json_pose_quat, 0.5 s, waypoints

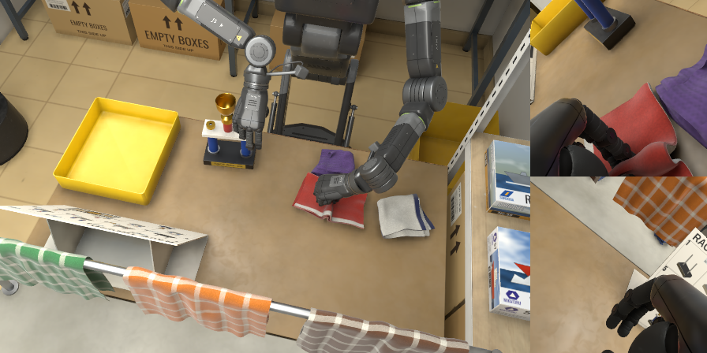R 477 -96 223, 0 0 -100, 100 0 0, 21, tips 15 29 124, 24 65 125, 6 65 125, -10 40 66, -21 39 59. L 488 109 22, 0 -1 -100, 7 100 -1, 4, tips 15 -29 125, 24 -48 125, 7 -50 125, -10 -40 62, -21 -40 56. Base. Camera 1177 70 1173, -53 -11 -84, -22 98 1
{"right": {"position": [0.477, -0.096, 0.223], "rotation": [0.001, 0.707, 0.707, 0.003], "gripper": 0.021, "thumb": [0.015, 0.029, 0.124], "index": [0.024, 0.065, 0.125], "middle": [0.006, 0.065, 0.125], "ring": [-0.010, 0.040, 0.066], "little": [-0.021, 0.039, 0.059]}, "left": {"position": [0.488, 0.109, 0.022], "rotation": [0.001, -0.034, -0.999, 0.004], "gripper": 0.004, "thumb": [0.015, -0.029, 0.125], "index": [0.024, -0.048, 0.125], "middle": [0.007, -0.050, 0.125], "ring": [-0.010, -0.040, 0.062], "little": [-0.021, -0.040, 0.056]}, "base": [0.000, 0.000, 0.000]}

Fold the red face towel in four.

{"right": {"rotation": [0.001, 0.706, 0.708, 0.003], "thumb": [0.015, 0.028, 0.125], "little": [-0.021, 0.039, 0.058]}, "left": {"position": [0.488, 0.110, 0.027], "rotation": [0.002, -0.035, -0.999, 0.003], "gripper": 0.000, "thumb": [0.019, -0.066, 0.110], "index": [0.018, -0.032, 0.117], "middle": [0.004, -0.034, 0.116], "ring": [-0.010, -0.041, 0.057], "little": [-0.021, -0.041, 0.052]}}
